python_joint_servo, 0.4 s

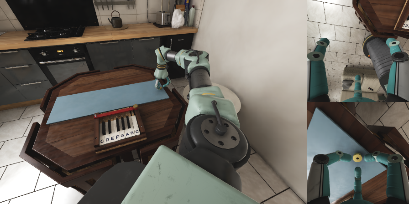R joints 91 72 -107 50 -107 93 -25, 425 -689 779, 0 0 -100, -90 44 0, 34, tips 0 -25 133, 21 12 132, -22 12 133. L joints 122 24 -100 78 -105 124 -80, 523 136 1081, 0 0 -100, 0 -100 0, 142, tips 0 82 147, 71 -41 147, -71 -41 147. Torso joints 253. Base. Head -56 43. Camera 71 -71 1293, 41 -61 -68, -83 -56 0
right.servo_j([1.587, 1.255, -1.866, 0.876, -1.864, 1.619, -0.432])
right.gripper.move(0.034)
right.move_thumb(0.000, -0.025, 0.133)
right.move_index(0.021, 0.012, 0.132)
right.move_middle(-0.022, 0.012, 0.133)
left.servo_j([2.137, 0.423, -1.751, 1.354, -1.835, 2.160, -1.398])
left.gripper.move(0.142)
left.move_thumb(0.000, 0.082, 0.147)
left.move_index(0.071, -0.041, 0.147)
left.move_middle(-0.071, -0.041, 0.147)
torso.move(0.253)
base.move(0.000, 0.000, 0.000)
head.move(-0.978, 0.749)

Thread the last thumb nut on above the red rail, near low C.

right.servo_j([1.527, 1.240, -1.857, 0.855, -1.828, 1.565, -0.464])
right.move_index(0.022, 0.012, 0.132)
right.move_middle(-0.022, 0.013, 0.133)
left.servo_j([2.137, 0.424, -1.750, 1.355, -1.835, 2.160, -1.397])
